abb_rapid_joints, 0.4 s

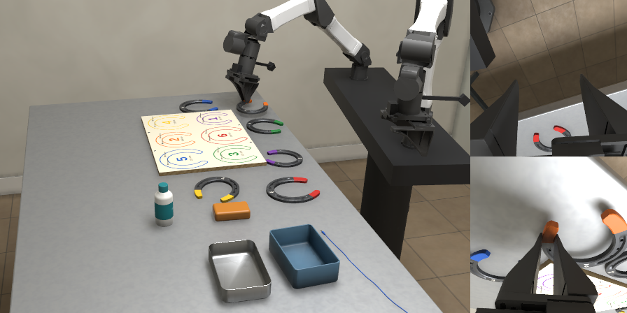R joints 27 51 56 54 87 -9, 518 -66 27, 26 20 -94, -60 80 0, 15. L joints -61 -1 106 71 91 -65, 150 552 133, 2 7 -100, 6 100 7, 75. Camera 748 1897 778, -9 -89 -44, -100 9 2
T_ROB_R: MoveAbsJ [26.7,50.9,56.1,54.2,86.6,-9.3], vmax, fine, tool0;
T_ROB_R: g_MoveTo 14.9;
T_ROB_L: MoveAbsJ [-61.3,-1.3,106.5,70.7,90.8,-64.5], vmax, fine, tool0;
T_ROB_L: g_MoveTo 75.0;

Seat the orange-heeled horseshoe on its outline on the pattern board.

T_ROB_R: MoveAbsJ [28.1,49.7,61.5,49.3,88.4,-3.7], vmax, fine, tool0;
T_ROB_R: g_MoveTo 4.9;
